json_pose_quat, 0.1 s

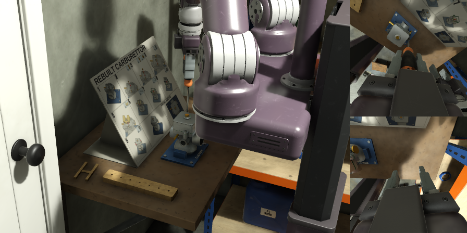R 286 -396 172, -1 1 -100, 22 -97 -1, 50. L 300 -221 261, 0 1 -100, 47 -88 -1, 34. Base. Camera -191 1050 852, 34 -81 -48, -92 -40 3
{"right": {"position": [0.286, -0.396, 0.172], "rotation": [0.004, -0.994, -0.113, 0.002], "gripper": 0.050}, "left": {"position": [0.300, -0.221, 0.261], "rotation": [0.006, -0.970, -0.244, -0.001], "gripper": 0.034}, "base": [0.000, 0.000, 0.000]}

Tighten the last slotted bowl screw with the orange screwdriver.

{"right": {"position": [0.287, -0.396, 0.172]}, "left": {"position": [0.301, -0.223, 0.260], "rotation": [0.006, -1.000, -0.007, -0.002], "gripper": 0.032}}
